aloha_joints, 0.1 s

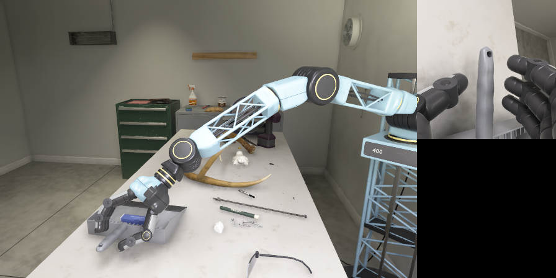R joints 16 71 -2 48 52 16 -20, 1149 -273 64, 79 -3 -62, 46 -64 61, 47, tips 0 -37 175, 30 34 178, 0 34 178, -30 34 178. Torso joints 608. Camera 1331 385 493, -57 -77 -27, -80 60 -1
[0.283, 1.236, -0.028, 0.840, 0.903, 0.272, -0.347, 0.31, 0.000, -0.037, 0.175, 0.030, 0.034, 0.178, 0.000, 0.034, 0.178, -0.030, 0.034, 0.178, 0.608]

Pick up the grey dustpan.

[0.276, 1.273, -0.048, 0.784, 0.899, 0.283, -0.322, 0.22, 0.000, -0.030, 0.174, 0.030, 0.031, 0.177, 0.000, 0.031, 0.177, -0.030, 0.031, 0.177, 0.608]
